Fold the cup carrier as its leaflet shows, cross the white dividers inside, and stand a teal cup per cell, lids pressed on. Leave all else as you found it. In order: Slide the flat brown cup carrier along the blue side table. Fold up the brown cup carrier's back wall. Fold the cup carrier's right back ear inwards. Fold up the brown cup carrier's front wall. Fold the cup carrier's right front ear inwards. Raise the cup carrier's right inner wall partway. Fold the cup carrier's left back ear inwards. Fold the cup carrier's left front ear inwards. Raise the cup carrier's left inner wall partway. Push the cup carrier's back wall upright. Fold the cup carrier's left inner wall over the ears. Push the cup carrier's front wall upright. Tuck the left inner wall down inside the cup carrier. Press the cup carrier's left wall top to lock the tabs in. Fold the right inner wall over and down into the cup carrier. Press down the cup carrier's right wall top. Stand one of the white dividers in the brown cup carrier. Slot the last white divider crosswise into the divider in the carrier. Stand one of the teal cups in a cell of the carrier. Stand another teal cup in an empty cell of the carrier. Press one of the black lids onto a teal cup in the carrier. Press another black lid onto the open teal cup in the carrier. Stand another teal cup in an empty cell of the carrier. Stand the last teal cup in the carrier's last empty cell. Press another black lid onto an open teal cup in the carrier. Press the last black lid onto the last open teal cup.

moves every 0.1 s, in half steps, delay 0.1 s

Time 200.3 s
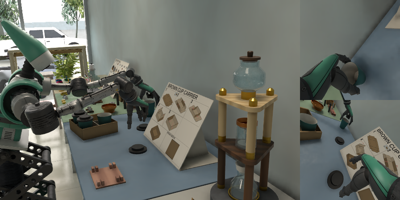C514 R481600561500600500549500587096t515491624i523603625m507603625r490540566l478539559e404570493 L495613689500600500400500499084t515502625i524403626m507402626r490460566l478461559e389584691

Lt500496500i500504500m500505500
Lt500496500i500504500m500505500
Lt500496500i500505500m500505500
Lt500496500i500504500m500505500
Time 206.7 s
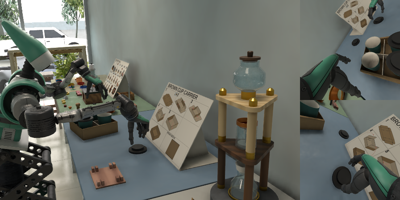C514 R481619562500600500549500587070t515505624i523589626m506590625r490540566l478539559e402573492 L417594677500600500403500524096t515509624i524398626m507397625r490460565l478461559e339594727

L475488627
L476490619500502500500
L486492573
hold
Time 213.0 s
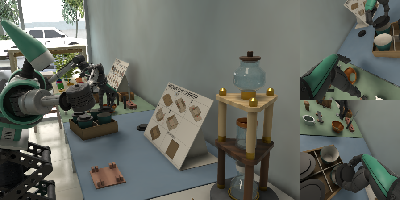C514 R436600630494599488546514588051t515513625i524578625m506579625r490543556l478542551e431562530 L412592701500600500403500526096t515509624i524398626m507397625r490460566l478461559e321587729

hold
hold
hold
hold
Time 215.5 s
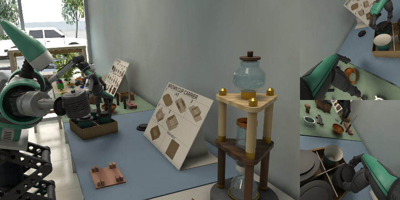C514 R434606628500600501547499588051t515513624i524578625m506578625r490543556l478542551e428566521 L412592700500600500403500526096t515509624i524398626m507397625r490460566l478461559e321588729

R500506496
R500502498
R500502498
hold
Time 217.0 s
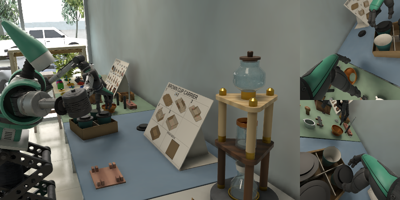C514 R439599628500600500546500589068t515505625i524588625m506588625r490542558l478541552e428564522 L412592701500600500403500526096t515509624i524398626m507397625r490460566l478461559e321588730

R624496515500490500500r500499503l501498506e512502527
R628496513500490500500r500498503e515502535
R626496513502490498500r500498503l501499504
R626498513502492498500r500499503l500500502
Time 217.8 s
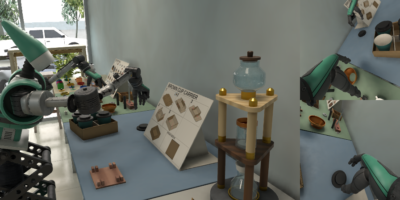C514 R486601632499600500534501594070t515504624i524589625m506589625r490540565l478539559e435569541 L412592701500600500403500526096t515509624i524398626m507397625r490460566l478461559e321587730

R504584498r500500501e499528492
R500578498e497530492
R498548500
R498518500
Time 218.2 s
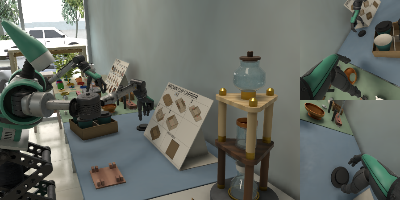C514 R487618632500600500534501594070t515504624i524589625m506589625r490540566l478539559e434575539 L412592701500600500403500526096t515509624i524398626m507397625r490460566l478461559e321587730

hold
hold
R498516500
R498534502
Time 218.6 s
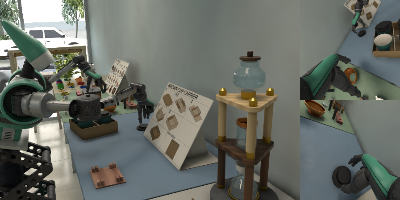C514 R487620632500600500534500594070t515504624i524589625m506589625r490540566l478539559e434575539 L412592701500600500403500526096t515509624i524398626m507397625r490460566l478461559e321587730

R500540502
R500532500
R500518498
hold
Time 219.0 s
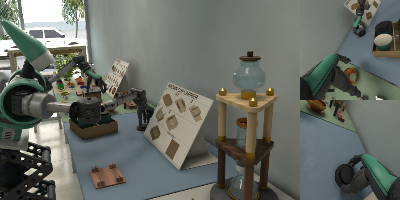C514 R487627633500600500534500594070t515504624i524589625m506589625r490540566l478539559e434578540 L412592701500600500403500526096t515509624i524398626m507397625r490460566l478461559e321587730

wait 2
Rt500505500i500495500m500495500
hold
Ri500495500m500495500
Rt500504500i500495500m500495500
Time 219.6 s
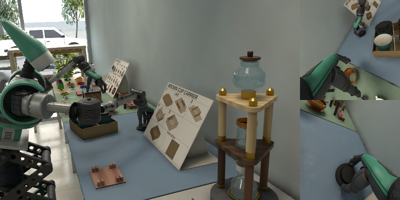C514 R487627632500600500534500594062t515508624i524585625m506585625r490540566l478539559e434578540 L412592701500600500403500526096t515509624i524398626m507397625r490460566l478461559e321587730

Rt500504500i500495500m500495500
Rt500504500i500495500m500495500
Rt500504500i500495500m500495500
Rt500499500i500495500m500495500
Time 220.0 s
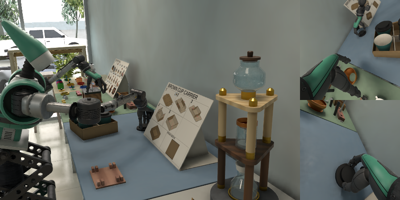C514 R487627632500600500534500594053t515511625i524578625m506579626r490540566l478539559e434578540 L412592701500600500403500526096t515509624i524398626m507397625r490460566l478461559e321587730

Rt500501500i500499500m500499500
Rt500507500i499499500m500498499r500501499
Rt501513499i499498500m500498499r500500497l501500497
Rt501514499i499496500m500496499
Ri500493499m500493499r500500497
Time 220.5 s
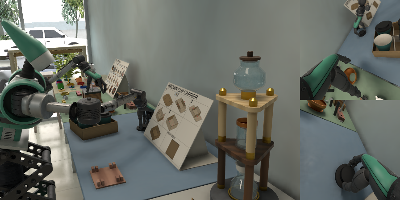C514 R487627632500600500534500594051t515513625i524579626m506579625r491540564l479539558e434578540 L412592701500600500403500526096t515509624i524398626m507397625r490460566l478461559e321587730

Ri500492499r500500497l501501497
Rt500512499
Ri499493499r500500497
R498476500r499500497l500500498
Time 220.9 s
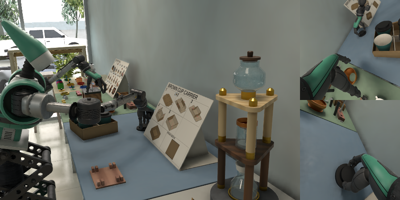C514 R487627632500600500534500594051t515513625i524578626m506578626r491540560l480540554e434578540 L412592701500600500403500526096t515509624i524398626m507397625r490460566l478461559e321587730

R500436500
R500406500e502460500
R498400500r500501498l500501498e502454504
R498400500e501458508
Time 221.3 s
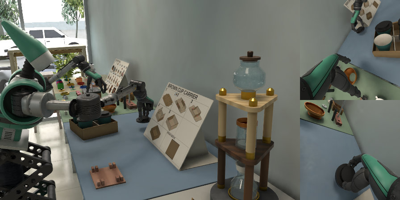C514 R487610632500600500534500594051t515512625i524578625m506578626r490540558l479540553e435571540 L412592701500600500403500526096t515509624i524398626m507397625r490460566l478461559e321588730

R500402500e501460512
R480418506e498466504
R445448515498498502500r500502499l500501499e498476496
R420472523496498502500e497480494
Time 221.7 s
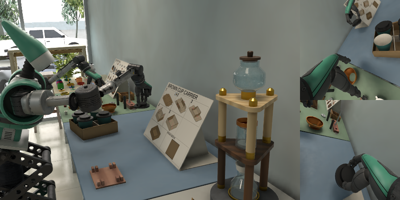C514 R479593635499600499533501594051t515512625i524578625m506578626r490542556l478541551e434564540 L412592701500600500403500526096t515509624i524398626m507397625r490460566l478461559e321587729

R408490526494498503500
R406498526494498503500
R406500526494498503500
R404500526494498503500
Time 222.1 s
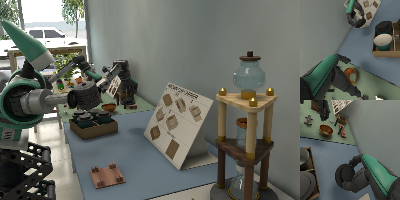C514 R462592640499600495532505594051t515512625i524578625m506578626r490542556l478542551e434562540 L412592701500600500403500526096t515509624i524398626m507397625r490460566l478461559e321587730

R404500526494498503500e499478514
R404498526494498503500e500478520
R404498526494498503500e500480526
R404500526494498503500
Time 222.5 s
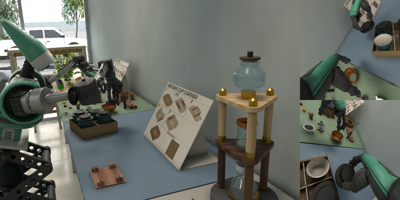C514 R440592646497600491531509595051t515512625i524578625m506578626r490542556l478542551e434557544 L412592701500600500403500526096t515509624i524398626m507397625r490460566l478461559e321587729

R406500526494498503500
R420514523494500503500
R441542515496500502500
R467546509
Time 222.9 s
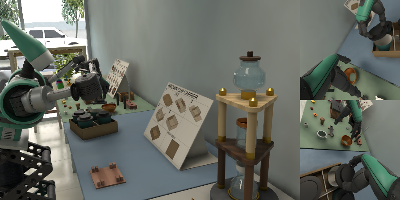C514 R422598651496599487530514594051t515512625i524578625m506578626r490542556l478542551e434556551 L412592701500600500403500526096t515509624i524398626m507397625r490460566l478461559e321587729

R488524503
hold
hold
hold
R500506498
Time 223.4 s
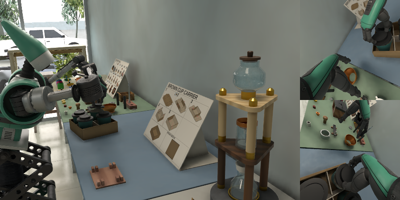C514 R422600651496599487530514594051t515512625i524578625m506578626r490542556l478542550e435558551 L412592701500600500403500526096t515509624i524398626m507397625r490460566l478461559e321587729

R500514498
R500516498
R500512498
R497506492
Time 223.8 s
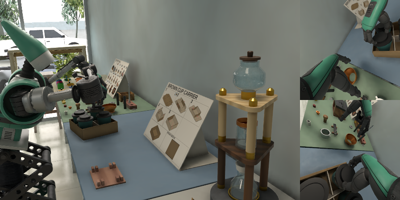C514 R422603651496599487530514594051t515512625i524578625m506578626r490542556l478542551e435559551 L412592701500600500403500526096t515509624i524398626m507397625r490460566l478461559e321587729

R495504486504500498500
R495504486512500497500
R497506488518500494500e497506464
R497508492516500495500
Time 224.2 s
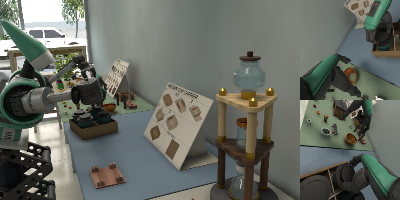C514 R421604649497600493530508595051t515512625i524578625m506578626r490542556l478542550e435560545 L412592701500600500403500526096t515509624i524398626m507397625r490460566l478461559e321587729

R497508494512500497500
hold
hold
hold
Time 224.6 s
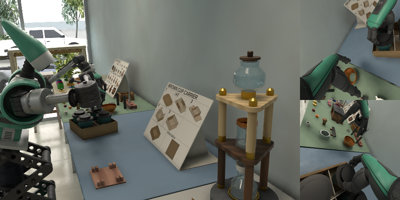C514 R421605648500600500531500595051t515513625i524578625m506578626r490542556l478542551e434562542 L412592701500600500403500526096t515509624i524398626m507397625r490460566l478461559e321587729

R500512500
R498522500
R498528498
R500534496
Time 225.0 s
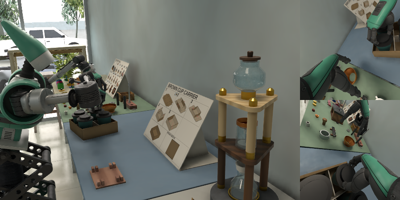C514 R421606648501600501531499595051t514512624i524578625m506578625r490542556l478542550e434562542 L412592700500600500403500526096t515509624i524398626m507397625r490460566l478461559e321587729

hold
R500532496
R500518496
R500502496
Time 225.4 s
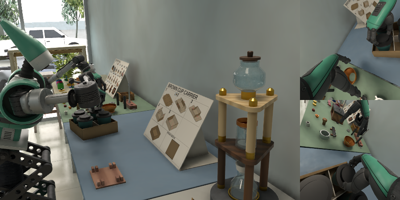C514 R421606648500600501531499595051t514512624i524578625m506578625r490542556l478542550e434562542 L412592700500600500403500526096t515509624i524398626m507397625r490460566l478461559e321588729

R500500496
hold
hold
hold
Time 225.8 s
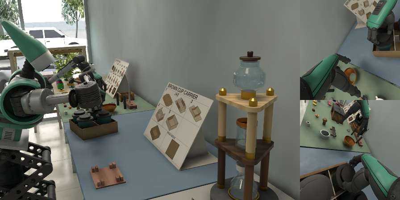C514 R421605648500600500531500595051t514513624i524578625m506578625r490542556l478542551e434562542 L412592701500600500403500526096t515509624i524398626m507397625r490460566l478461559e321587730

R500500500t501509499i499495500m500495499
Rt500503500i500498500m500498500
R500498498t500499500i500501500m500501500
Rt500499500
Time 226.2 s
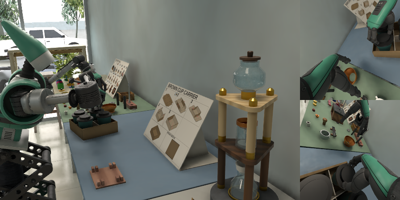C514 R421605648500600500531500595052t515512624i524578626m506579626r490542556l478542551e434562542 L412592701500600500403500526096t515509624i524398626m507397625r490460566l478461559e321587729

R500496500t500498500i500502500m500502500
R500490500t500498500i500503500m500503500
R500460500t500495500i500507500m500506500r500499502l500499501
R503432492t500494500i500509500m500509500r500497503l501497503e493466493
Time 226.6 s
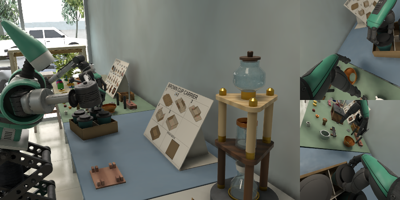C514 R421603648500600500531500595057t514509625i524581625m506581626r490542556l478542551e434561542 L412592701500600500403500526096t515509624i524398626m507397625r490460566l478461559e321587730

R520444454r500498506l500499504
R540474410r500499504l500499503
R552492387500502500500r500500503l500500506
R554494385r500501504l501499504
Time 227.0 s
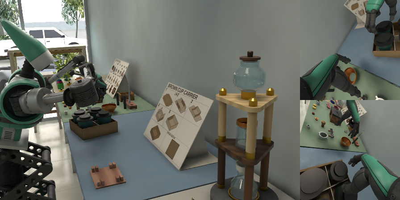C514 R427594635500600500531500595070t514504625i524589625m506589626r490540561l478540555e429561525 L412592701500600500403500526096t515509624i524398626m507397625r490460566l478461559e321587729

R552494387500502500500r500500504l501500504e443516395
R551494389
R551494389498502500500t501501500r500500502l500500501
R552494387
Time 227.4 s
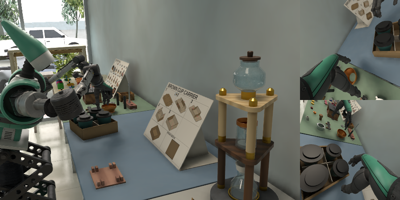C514 R438592610500600501532499595071t514504624i524589625m506589626r491540565l479539559e415565504 L412592701500600500403500526096t515509624i524398626m507397625r490460566l478461559e321587729

R554492387500502500500
R549494395
R528496435
R510498479
